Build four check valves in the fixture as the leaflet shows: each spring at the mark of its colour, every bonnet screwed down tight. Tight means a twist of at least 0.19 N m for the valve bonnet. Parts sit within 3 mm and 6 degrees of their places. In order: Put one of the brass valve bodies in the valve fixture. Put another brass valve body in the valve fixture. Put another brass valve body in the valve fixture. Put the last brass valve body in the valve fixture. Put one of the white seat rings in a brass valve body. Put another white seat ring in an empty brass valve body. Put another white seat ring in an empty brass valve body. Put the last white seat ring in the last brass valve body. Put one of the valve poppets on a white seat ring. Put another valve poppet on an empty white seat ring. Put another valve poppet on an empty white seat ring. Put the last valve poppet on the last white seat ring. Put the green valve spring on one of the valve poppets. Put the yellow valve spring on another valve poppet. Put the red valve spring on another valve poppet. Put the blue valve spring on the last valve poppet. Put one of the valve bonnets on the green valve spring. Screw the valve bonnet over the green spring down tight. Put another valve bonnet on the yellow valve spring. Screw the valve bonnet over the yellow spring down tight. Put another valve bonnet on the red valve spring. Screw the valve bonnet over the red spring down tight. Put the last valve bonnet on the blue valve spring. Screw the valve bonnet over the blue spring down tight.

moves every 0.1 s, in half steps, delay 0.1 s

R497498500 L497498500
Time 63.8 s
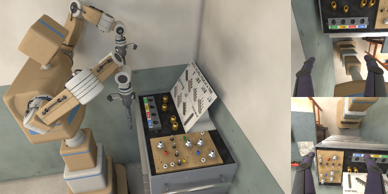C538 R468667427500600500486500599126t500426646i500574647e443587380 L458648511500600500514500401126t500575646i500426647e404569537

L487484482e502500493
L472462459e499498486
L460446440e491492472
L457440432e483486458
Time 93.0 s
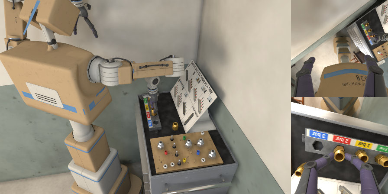C538 R499716489500600500470500596023t500480645i500519646e524617452 L407599526500600500591500458126t500575646i500426647e347537501

R497510500
R496512498
R496508498
R497504500t500511496i500484494
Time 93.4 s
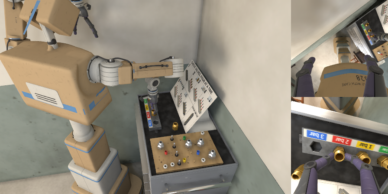C538 R499719489500600500470500596023t500480645i500519646e523619453 L407599526500600500591500458126t500575646i500426647e347537501

Rt500504499i500494499
Rt500499500i500501500
Rt500497500i500503500
Rt500495500i500505500
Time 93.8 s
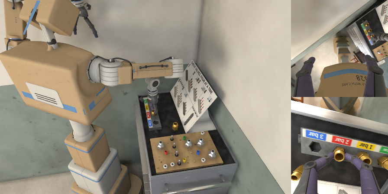C538 R499720490500600500470500596026t500478646i500520646e523619453 L407599526500600500591500458126t500575646i500426647e347537501

Rt500492500i500509500
Ri500507500
Rt500496500
R498492497
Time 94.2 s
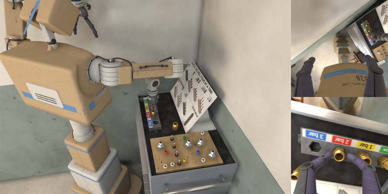C538 R499720490500600500470500596041t500471646i500528646e523619453 L407599527500600500591500458126t500575646i500426647e347537501

R498476497
R502460493e507474492
R525462474e515470466
R550472453
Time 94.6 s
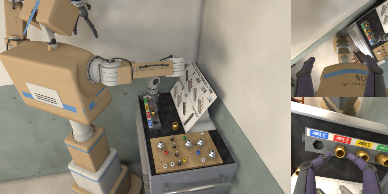C538 R500715489500600500470500595042t500470646i500529646e524617452 L407599527500600500591500458126t500575646i500426647e347537501

R565484437
R571490432
R573496431
R571498435
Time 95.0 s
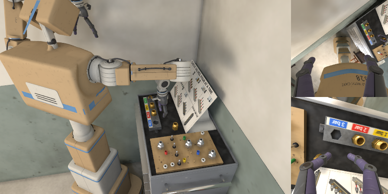C538 R514712476500600500470500596042t500470646i500529646e528613436 L407599526500600500591500458126t500575646i500426647e347536501

R568500437
R558504444
R545510457
R529512471
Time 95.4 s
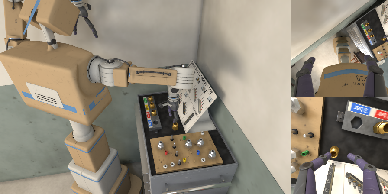C538 R528713464500600500470500596042t500470646i500529646e528612421 L407599526500600500591500458126t500575646i500426647e347536501

R514506485
hold
hold
hold
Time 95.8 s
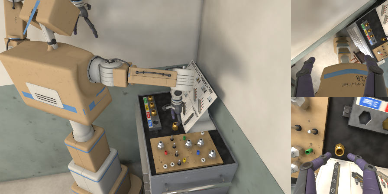C538 R531715462500600500470500596042t500470646i500529646e528612419 L407599527500600500591500458126t500575646i500426647e347536501

hold
R496516498
R497532500
R497532500
